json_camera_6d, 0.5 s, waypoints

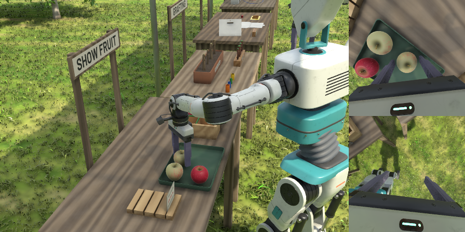R 650 -356 1979, 4 89 45, 82 -29 50, 128. L 31 176 1625, 4 89 45, -48 -37 80, 86. Base. Camera 926, -4 -89 -45
{"right": {"position": [0.650, -0.356, 1.979], "rotation": [-0.572, -0.345, 0.744, 0.819, -0.290, 0.496], "gripper": 0.128}, "left": {"position": [0.031, 0.176, 1.625], "rotation": [-0.879, 0.248, -0.408, -0.475, -0.375, 0.796], "gripper": 0.086}, "base": [0.000, 0.000, 0.000]}

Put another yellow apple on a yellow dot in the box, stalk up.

{"right": {"position": [0.650, -0.356, 1.979], "rotation": [-0.572, -0.345, 0.744, 0.819, -0.290, 0.495], "gripper": 0.128}, "left": {"position": [0.031, 0.175, 1.625], "rotation": [-0.879, 0.247, -0.408, -0.475, -0.376, 0.796], "gripper": 0.062}, "base": [0.000, 0.000, 0.000]}
